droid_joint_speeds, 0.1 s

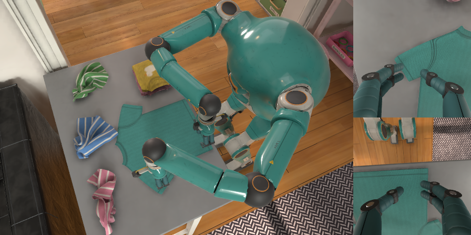R joints 126 21 -74 101 91 -93 18, 365 122 763, 1 -1 -100, 0 100 -1, 34, tips 0 -26 146, 12 25 147, -12 25 147. L joints 117 66 -76 91 -85 89 -38, 581 199 764, 0 0 -100, 0 -100 0, 34, tips 0 26 145, 12 -25 146, -12 -25 146. Torso joints 274. Base. Camera 662 507 1740, -21 -45 -87, -91 41 2

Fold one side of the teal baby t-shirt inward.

[0.00, -0.11, -0.02, -0.12, -0.04, 0.02, -0.02, 0.73, 0.000, 0.000, 0.000, 0.000, 0.000, 0.000, 0.000, 0.000, 0.000, -0.04, 0.00, -0.01, 0.01, -0.03, -0.04, 0.00, 0.73, 0.000, 0.000, 0.000, 0.000, 0.000, 0.000, 0.000, 0.000, 0.000, 0.000, 0.000, 0.000, 0.00]
